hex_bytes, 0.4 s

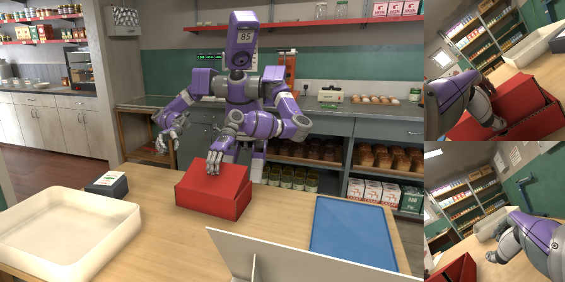R -192 429 1097, 29 42 -86, -91 -17 -39, 32, tips 15 23 124, 21 70 126, 4 71 126, -12 71 122. L -3 461 936, -13 95 -27, 43 30 85, 64, tips 15 -6 124, 21 -85 125, 3 -85 125, -13 -81 121. Base. Camera 580, -1 34 94, 100 3 0

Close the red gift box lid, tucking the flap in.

800800800800800800AAB80080080080080080080080080080080080080C87083F4827F67FD4CA7FC8227FF7FE7E78008057DD7FE7FF7D2800800800800
